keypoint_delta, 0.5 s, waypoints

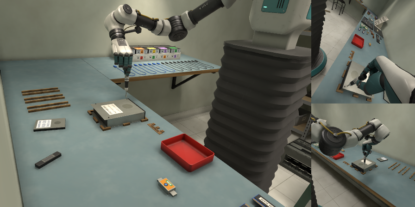R -99 262 910, 6 100 -5, 42 -7 -90, 3, tips 18 34 124, 15 62 125, 7 44 66, -9 41 58, -20 39 54. Base. Camera 1226, 4 40 92, 100 -9 0

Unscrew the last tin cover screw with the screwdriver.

R510496509502500492470501499t500510497i502488496m500500500r500500500l501500500 B500500500
